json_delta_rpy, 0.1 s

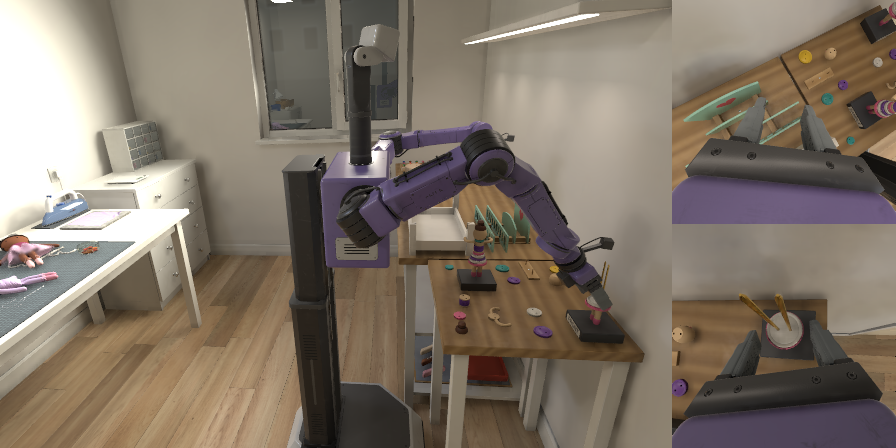R 655 -124 892, 59 11 -80, 18 -98 0, 69. L 558 424 1045, 45 -36 -82, -63 -78 0, 50. Base. Camera 134 -1096 1482, -14 92 -37, 99 13 -5

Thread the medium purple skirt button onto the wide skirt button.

{"right": {"position": {"x": -19.5, "y": -3.1, "z": -8.6}, "rotation": {"roll": -0.3, "pitch": 0.7, "yaw": 2.5}}}
